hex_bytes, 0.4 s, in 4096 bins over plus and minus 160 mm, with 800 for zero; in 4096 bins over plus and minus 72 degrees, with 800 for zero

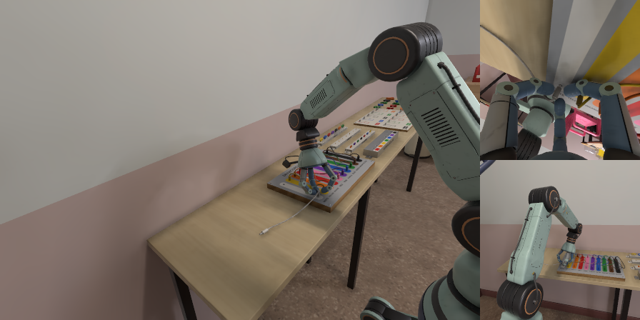R 216 461 676, 11 88 -46, 86 15 48, 19, tips 0 -19 132, 13 8 131, -16 9 132. Base. Camera 495, -4 42 91, 100 9 0

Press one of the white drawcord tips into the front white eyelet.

7D97E87EC7C99708F6D39800800800825814802800800800800800800
